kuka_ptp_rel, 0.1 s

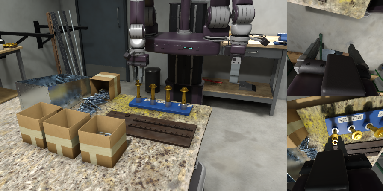R joints -14 19 36 114 -1 11 -168, 345 -120 134, 1 0 -100, -5 100 0, 18. L joints 20 13 31 103 0 32 -109, 388 305 215, 0 0 -100, -100 0 0, 94. Torso joints 910. Base. Camera 1328 311 509, -85 -35 -39, -37 93 -2

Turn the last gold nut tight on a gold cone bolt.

R: PTP_REL {A1 0.01, A2 0.29, A3 0.10, A4 -0.22, A5 -0.08, A6 -0.14, A7 0.80}
R: GRIP(10.4)
